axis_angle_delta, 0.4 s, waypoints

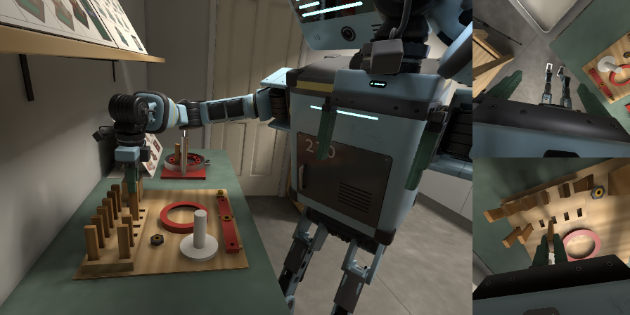R 523 -352 170, 2 0 -100, -60 -80 -1, 11. L 402 160 384, 0 0 -100, 0 -100 0, 110. Base. Camera 760 266 494, -67 -66 -34, -72 69 8

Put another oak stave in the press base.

right position: -9.3 -12.8 1.3; rotation: 0.01 0.03 -1.00 16.7; gripper: 0.0
left position: 0.0 0.0 0.0
base: 0.0 0.0 0.0
